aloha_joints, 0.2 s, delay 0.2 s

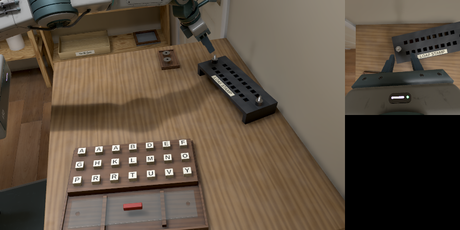R joints -155 -68 -124 58 -66 49 28, 842 -21 134, 49 1 -87, 0 -100 0, 44. Torso joints 558. Camera 448 -896 697, 21 70 -68, 95 -31 -2
[-2.713, -1.190, -2.164, 1.005, -1.149, 0.862, 0.485, 0.40, 0.558]

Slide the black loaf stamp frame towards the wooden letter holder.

[-2.822, -1.301, -2.169, 0.794, -1.173, 0.849, 0.428, 0.37, 0.558]
